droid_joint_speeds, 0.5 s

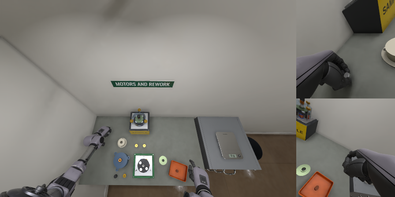R joints -44 -8 134 -2 -53 -7, 231 -251 246, 0 -1 -100, 100 0 0, 0, tips 32 78 94, 26 110 121, 5 41 64, -11 37 59, -27 36 54. L joints -15 21 69 43 -20 -26, 303 432 17, 0 0 -100, -100 4 0, 13, tips 15 -33 124, 22 -61 126, 5 -61 126, -11 -40 60, -27 -37 55. Torso joints 702. Base. Camera 223 21 1019, 47 15 -87, 31 -95 0

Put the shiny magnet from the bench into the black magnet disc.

[0.00, 0.00, 0.00, 0.00, 0.00, 0.00, 1.00, 0.000, 0.000, 0.000, 0.000, 0.000, 0.000, 0.000, 0.000, 0.000, 0.000, 0.000, 0.000, 0.000, 0.000, 0.000, -0.20, 0.08, 0.40, -0.32, -0.14, 0.45, 0.99, 0.000, 0.000, 0.000, 0.000, 0.000, 0.000, 0.000, 0.000, 0.000, 0.000, -0.002, -0.004, 0.000, -0.002, -0.004, 0.000, 0.000, 0.000, 0.000]
